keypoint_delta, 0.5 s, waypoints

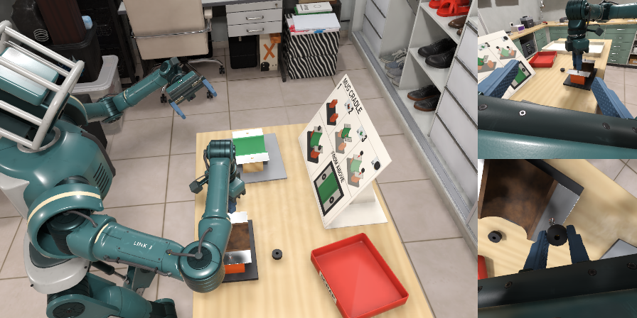R -90 880 739, -1 100 1, -72 -1 70, 28. L -176 732 1034, 51 7 -86, -83 33 -46, 110. Base. Camera 997, -4 69 73, 100 6 0

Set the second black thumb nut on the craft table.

R519530588462500513538501485 L500501501501499499501499499 B500500500
